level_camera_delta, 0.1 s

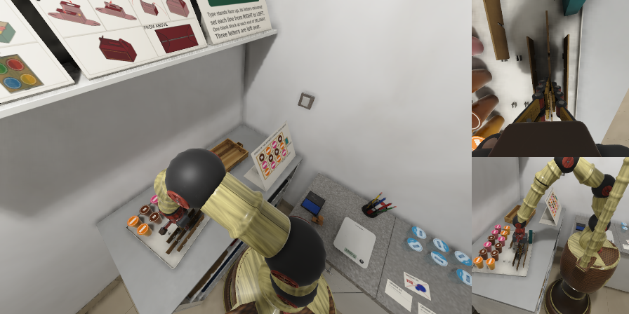R -263 878 267, 0 100 0, 85 0 -52, 2. Base. Camera 1747, 0 75 66, 100 0 0

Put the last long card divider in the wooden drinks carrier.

R500488500500500500498 B500500500
